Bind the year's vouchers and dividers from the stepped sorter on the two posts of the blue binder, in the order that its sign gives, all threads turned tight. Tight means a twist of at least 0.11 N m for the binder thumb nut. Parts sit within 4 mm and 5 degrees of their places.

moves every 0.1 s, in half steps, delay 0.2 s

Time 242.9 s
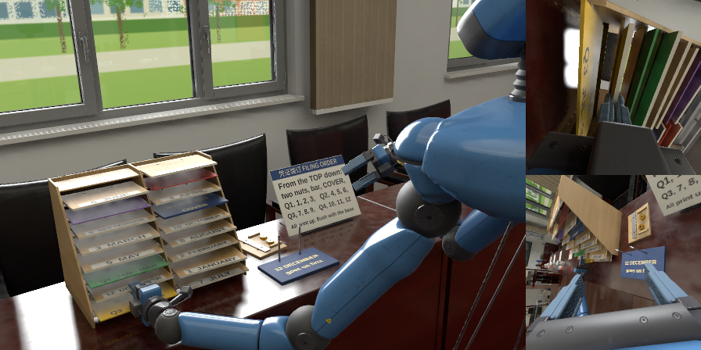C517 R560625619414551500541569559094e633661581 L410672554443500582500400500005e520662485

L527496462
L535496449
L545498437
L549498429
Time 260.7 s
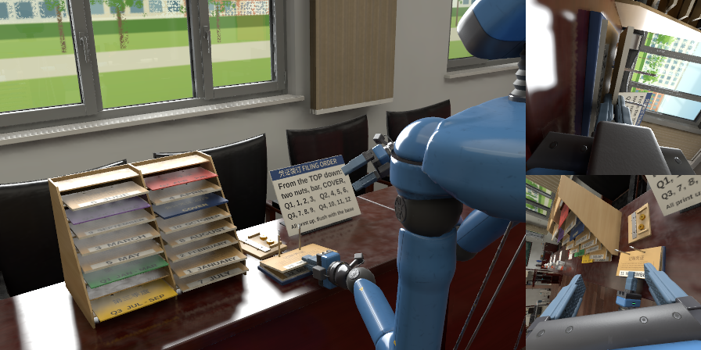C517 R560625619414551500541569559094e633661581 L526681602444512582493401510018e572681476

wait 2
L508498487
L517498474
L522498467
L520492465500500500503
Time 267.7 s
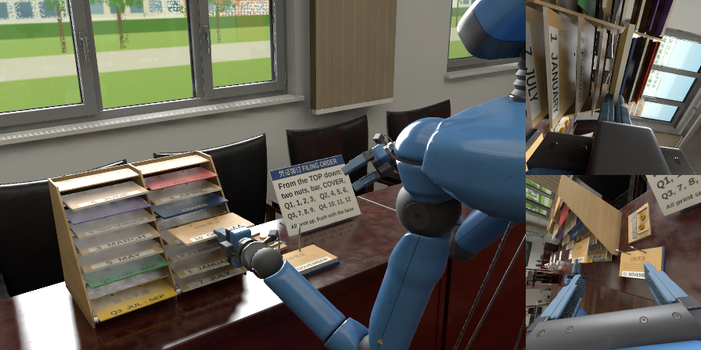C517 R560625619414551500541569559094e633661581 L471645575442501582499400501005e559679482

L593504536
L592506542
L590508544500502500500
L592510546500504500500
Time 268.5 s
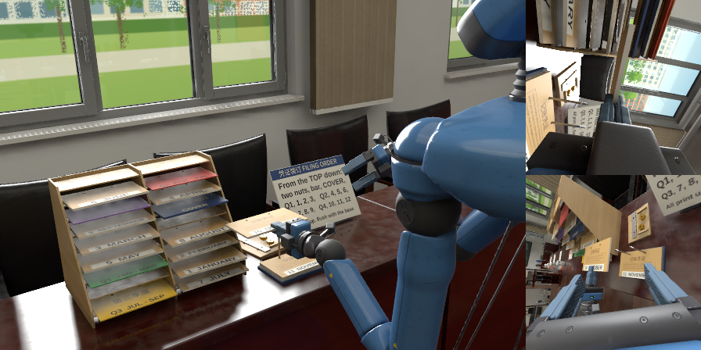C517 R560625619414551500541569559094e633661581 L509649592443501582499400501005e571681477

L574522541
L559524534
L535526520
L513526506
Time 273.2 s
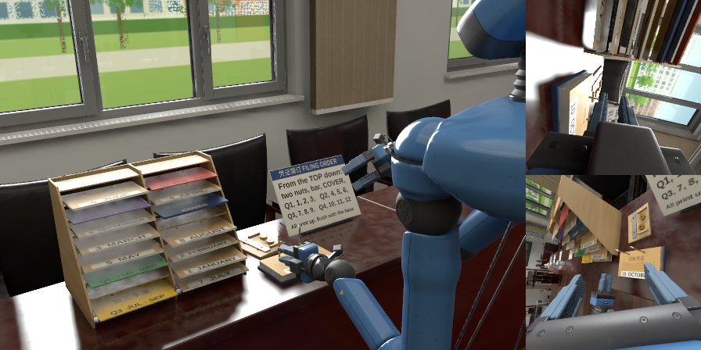C517 R560625619414551500541569559094e633661581 L503664583440511580494401509021e574681470

L402458481504498503500
L402458481
L402460481502498500500
L402460481504498501500
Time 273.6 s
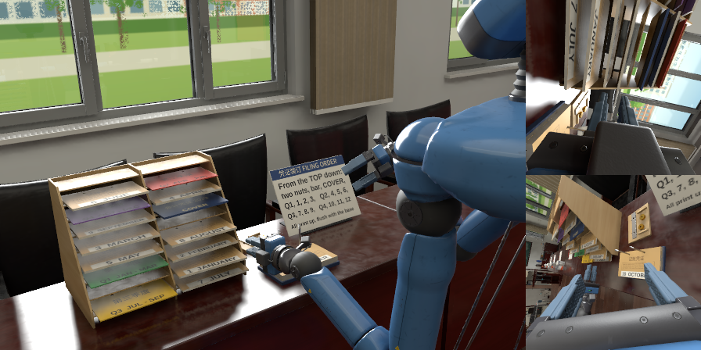C517 R560625619414551500541569559094e633661581 L481654579439509579495400507021e565680480

L402460481504500503500
L402458481502502502500
L402458481502502502500
L402460481502502502500
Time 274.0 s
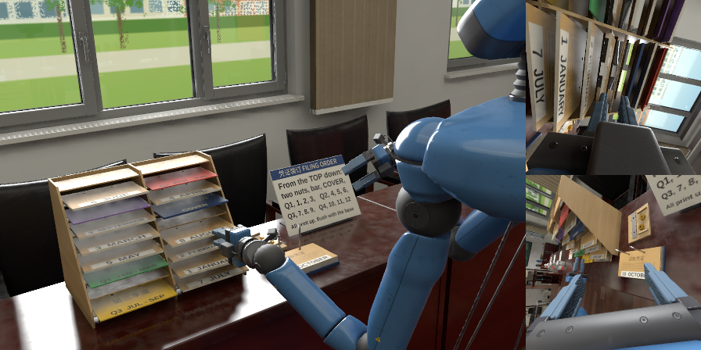C517 R560625619414551500541569559094e633661581 L458645575439506579496400504021e550676487

L402460479502502502500
L404458480504502503500
L404458480
L402460479502502502500
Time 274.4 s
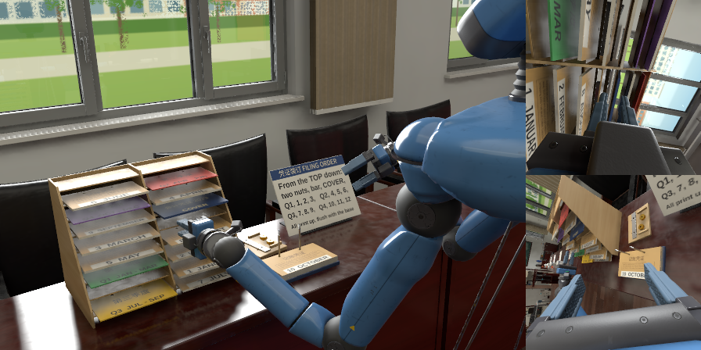C517 R560625619414551500541569559094e633661581 L436636571441504581498400503021e532669491

L404460480502504502500
L408460480
L416464482502500500500
L437472487502500500500
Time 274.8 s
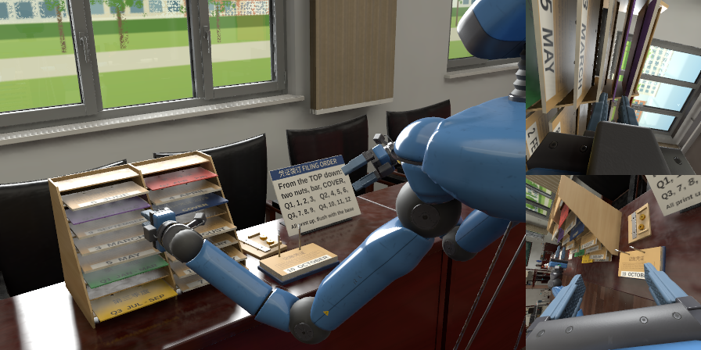C517 R560625619414551500541569559094e633661581 L414627567443501582499400501021e514656493

L459482491
L480490497500500500500
hold
hold
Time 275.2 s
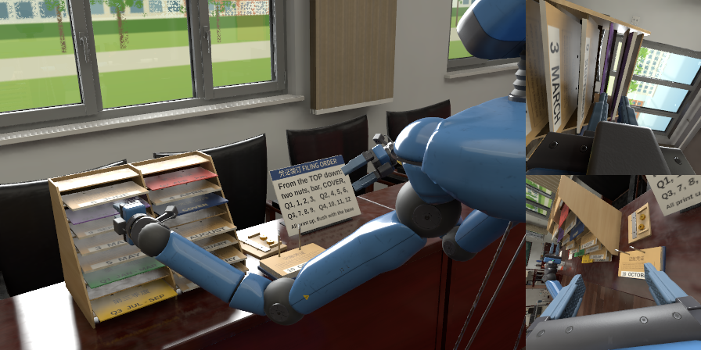C517 R560625619414551500541569559094e633661581 L402622564443500582500400500021e506648493

hold
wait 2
L502502500
hold
hold
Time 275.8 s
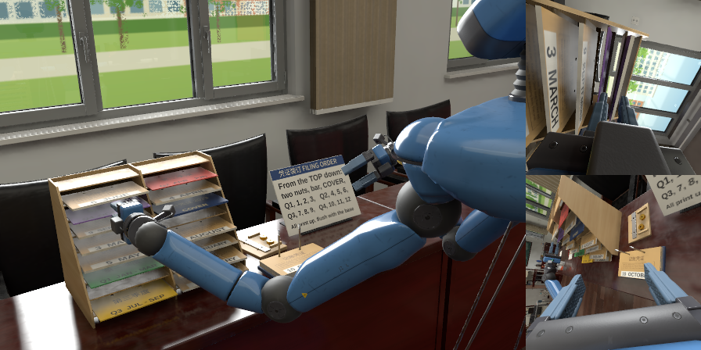C517 R560625619414551500541569559094e633661581 L402622564443500582500400500021e507648493

hold
L494508509
L486518520500502502500
L483520526
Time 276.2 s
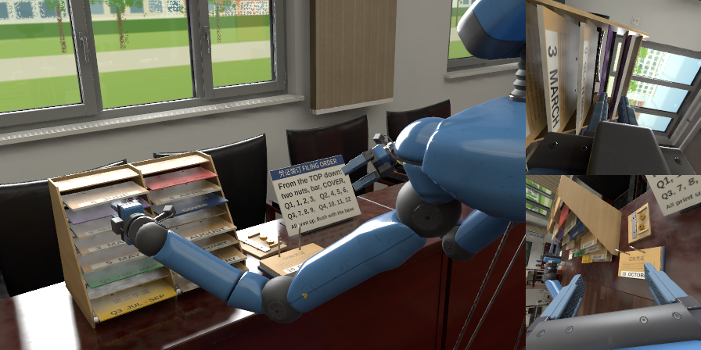C517 R560625619414551500541569559094e633661581 L401623565443500582499400500021e506648493

L481518527
L481512527
L483504526
L484500524
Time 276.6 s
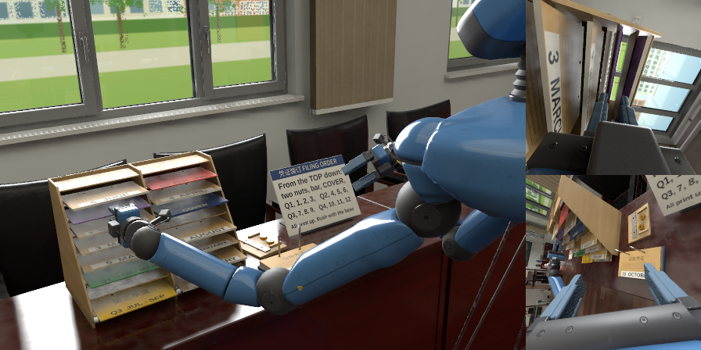C517 R560625619414551500541569559094e633661581 L397627571444500583500400500021e504643496

L486500520
L494498513
hold
hold
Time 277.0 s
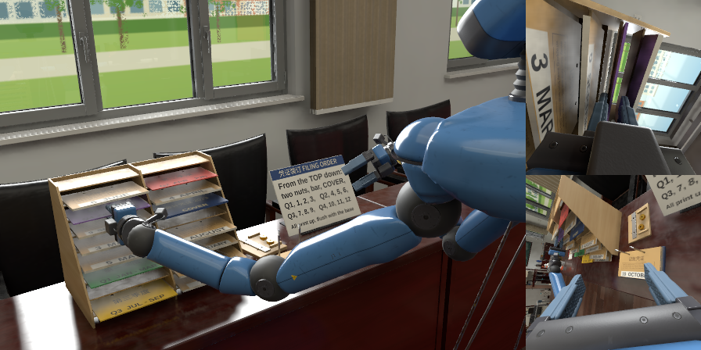C517 R560625619414551500541569559094e633661581 L394627576444500583500400500021e501638499

L500500498500500500480
hold
hold
hold
hold
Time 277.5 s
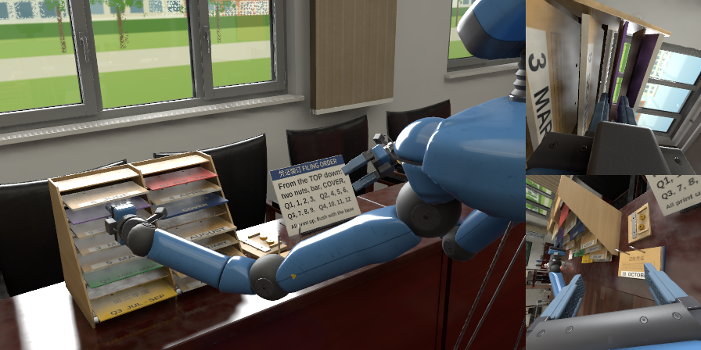C517 R560625619414551500541569559094e633661581 L394627576444500583500400500003e501638499

hold
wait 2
L500496500
hold
hold
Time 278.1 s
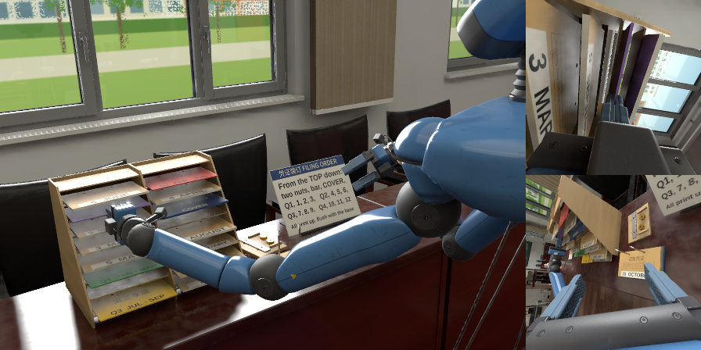C517 R560625619414551500541569559094e633661581 L394627576444500583500400500002e501638499

hold
L508498487
L517496474
L527496462
L532498453
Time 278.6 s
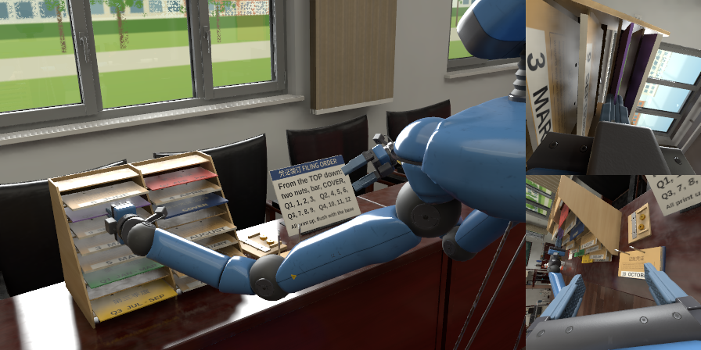C517 R560625619414551500541569559094e633661581 L395627574444500583500400500002e502641497

L533498451
L532498457
L527498462
L524498468
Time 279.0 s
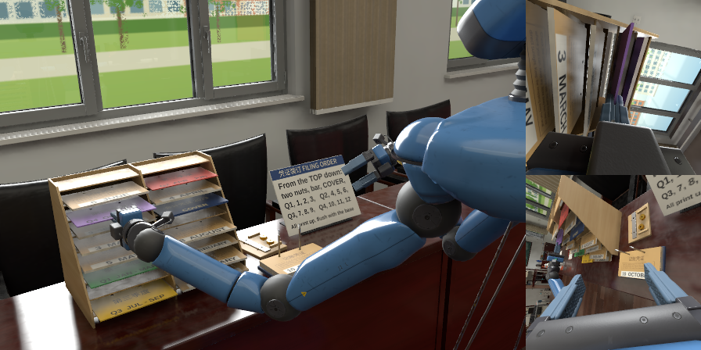C517 R560625619414551500541569559094e633661581 L403626563444500583500400500002e508651491

L521498469
L522498467
L522498467
L523500471
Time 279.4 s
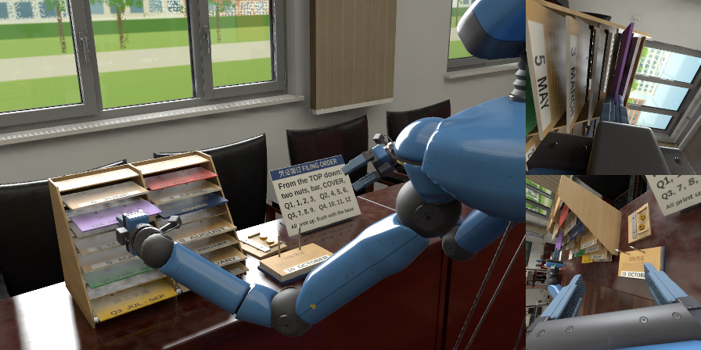C517 R560625619414551500541569559094e633661581 L408626555444500583500400500002e512656487

L526500478500502500500
L533502485
L538504494500504500500
L538506500
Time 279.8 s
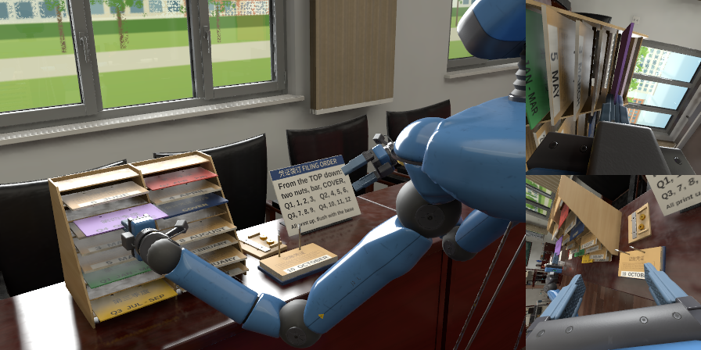C517 R560625619414551500541569559094e633661581 L413626550444500583500400500002e517660484

L538504502502504500500
L540504505
L543506507500504500500
L551508511
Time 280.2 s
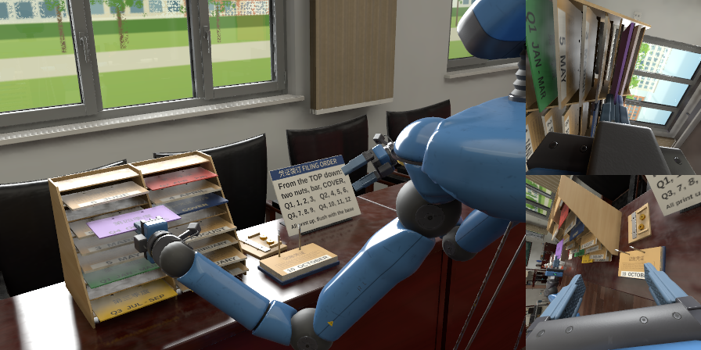C517 R560625619414551500541569559094e633661581 L423628550446500584500400500002e523665484

L568512518
L585514527
L591516536
L595518540500500500500
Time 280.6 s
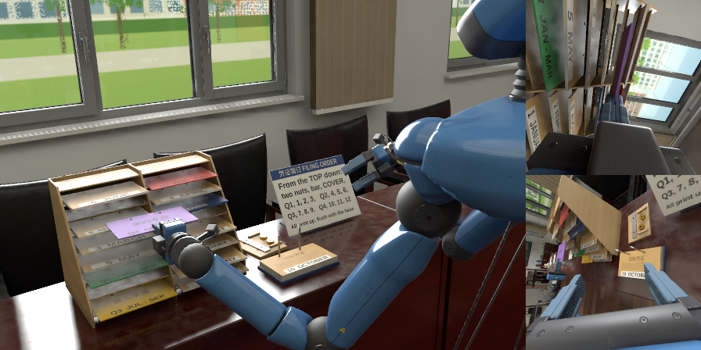C517 R560625619414551500542569559094e633661581 L435630553447500585500400500002e534671483

L594518544500498500500
L592518546
L589518548500498500500
L589518548
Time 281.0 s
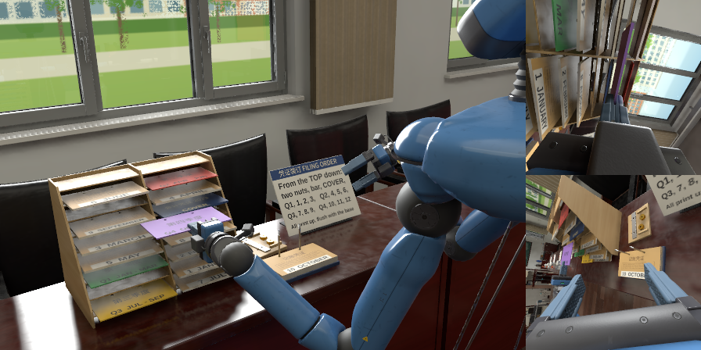C517 R560625619414551500541569559094e633661581 L458635564446501584500400501002e550677483

L589520550500498500500
L589520550
L589520550502498500500
L589522550
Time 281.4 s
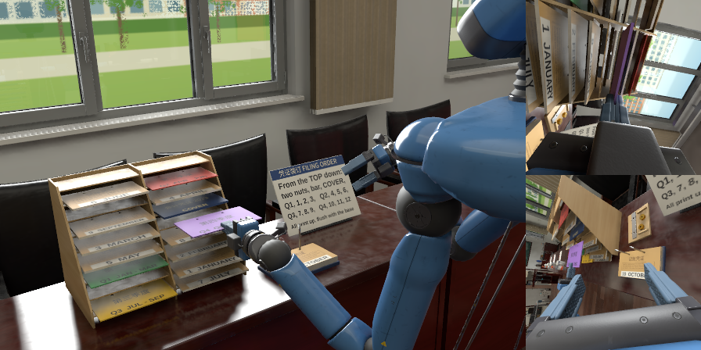C517 R560625619414551500541569559094e633661581 L476639573445501583499400501002e562680480

L589522550
L587524551
L587526551
L587526549498502502500
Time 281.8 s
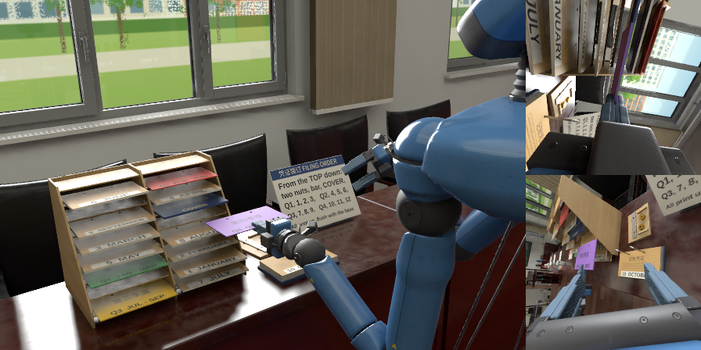C517 R560625619414551500541569559094e633661581 L496644584444500583500400500002e569681477

L587528549
L585532549
L576530541502500500500
L561530533
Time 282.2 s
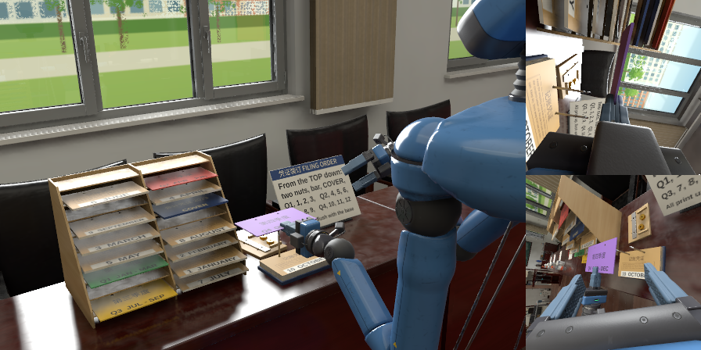C517 R560625619414551500541569559094e633661581 L516650596444501583500400501002e571681477

L537530521
L515528509
L502516500
hold
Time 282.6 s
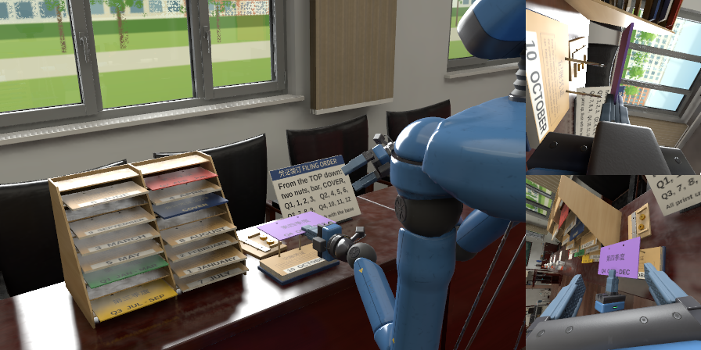C517 R560625619414551500541569559094e633661581 L527657602444500583500400501002e572681477

L500500500
hold
L500500500
L500508500
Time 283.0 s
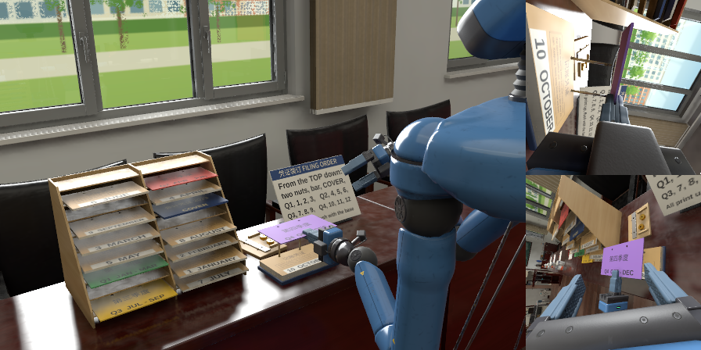C517 R560625619414551500541569559094e633661581 L527659602444500583500400501002e572681477

L500516502502500500500
L502524502
L502530500
L500544500
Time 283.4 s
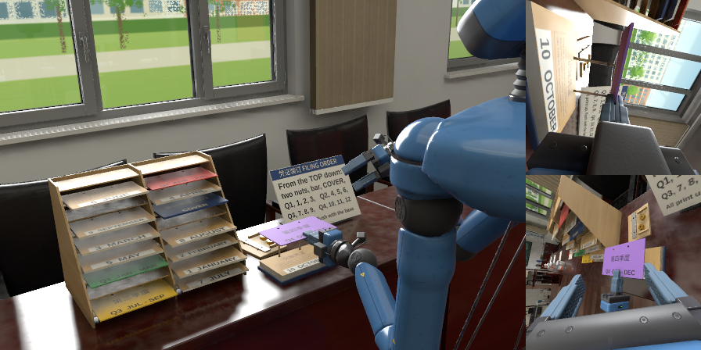C517 R560625619414551500541569559094e633661581 L527661602444500583500400500002e572681477

L500554500498502500500
L500554500493500495500
L500546500489500492500
L500532500487500492500
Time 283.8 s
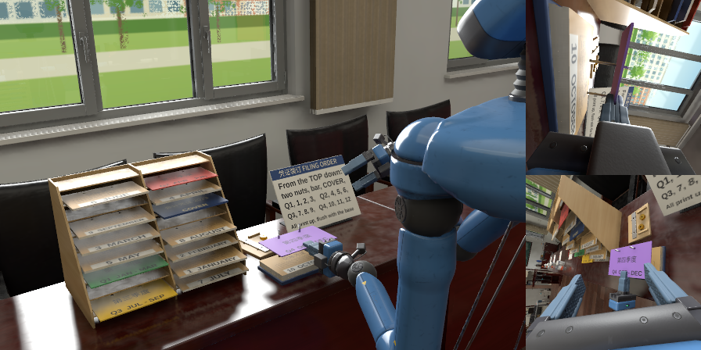C517 R560625619414551500541569559094e633661581 L527672602445501583500400501002e572681475

L498522500489500492500
L500510500493500495500
L500502500
hold
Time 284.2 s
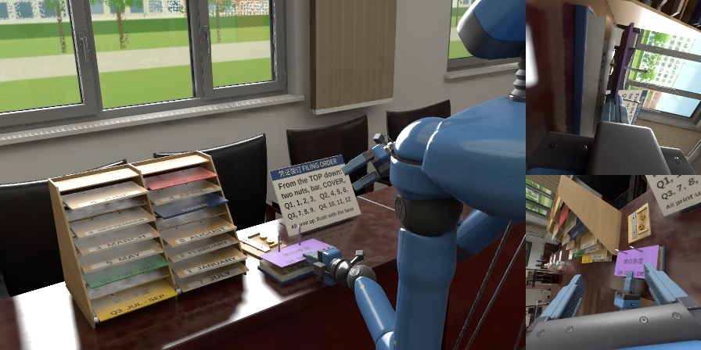C517 R560625619414551500541569559094e633661581 L527679602445512583493401510002e572681475

hold
L500498500500500500512
hold
hold
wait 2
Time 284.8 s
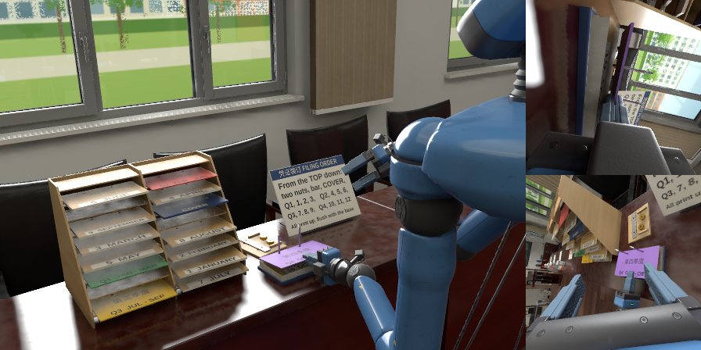C517 R560625619414551500541569559094e633661581 L527679602445513583493401511002e572681476

L500500500
hold
hold
hold
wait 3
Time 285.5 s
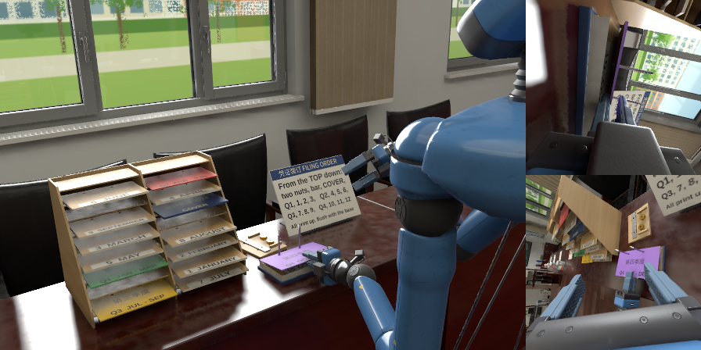C517 R560625619414551500541569559094e633661581 L527679602445512583493401510014e572681476

L500500500
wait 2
L508500487
L519500473
L524496464
L521490461502500500506
L493480456
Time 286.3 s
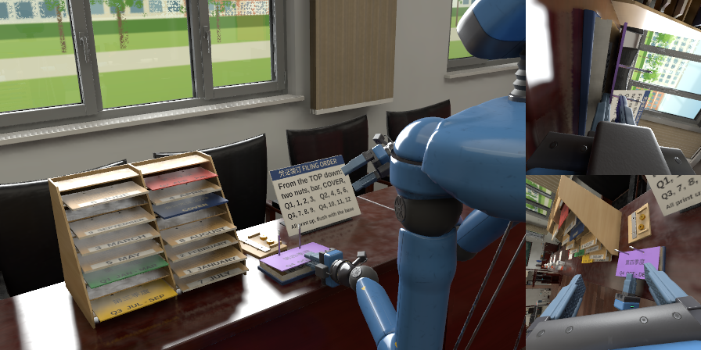C517 R560625619414551500541569559094e633661581 L530679597445513583493401510014e573681470

L461470455
L432464460500498500500
L415462465500496502500
L406462470500494502500
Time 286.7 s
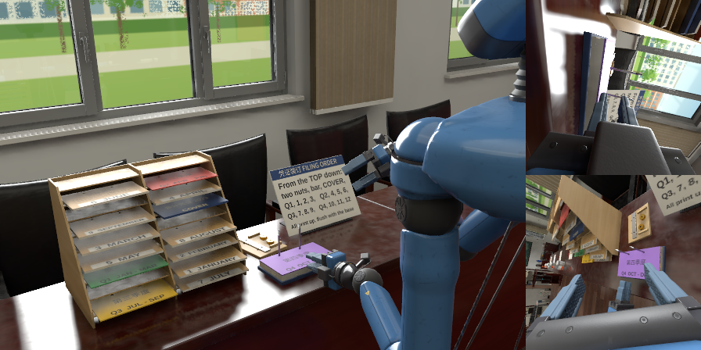C517 R560625619414551500541569559094e633661581 L525674589445512583493401510020e575681464

L403460473502494500500
L403462475502496500500
L405464476502496502500
L404464478502496502500
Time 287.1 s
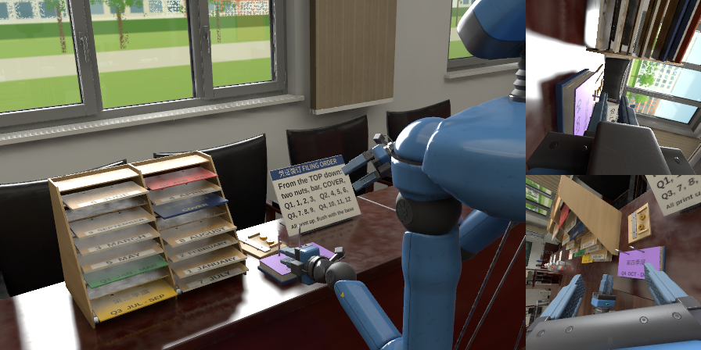C517 R560625619414551500541569559094e633661581 L504665583442511581493401509020e574681469

L402466479502496500500
L402466479504498501500
L404466480504498503500
L404466478
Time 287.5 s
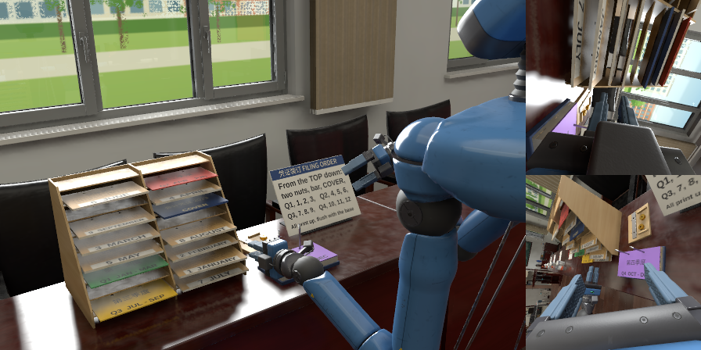C517 R560625619414551500541569559094e633661581 L482657578440509579494400507020e567680477

L404464478502500502500
L404466480504502503500
L402466479
L404466478502502502500
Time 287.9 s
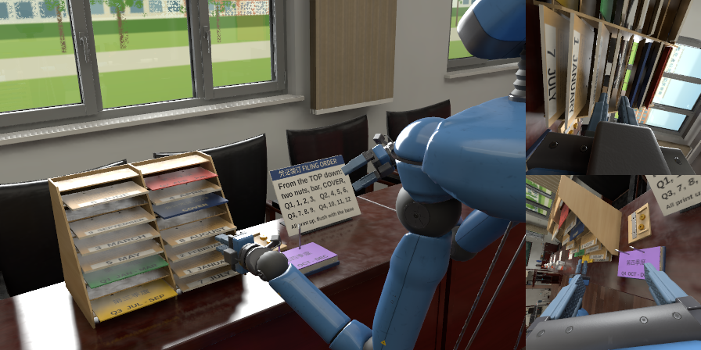C517 R560625619414551500541569559094e633661581 L458649573440506580496400504020e553678485

L404466478504502503500
L404466478504502503500
L404466478
L404466478502502500500
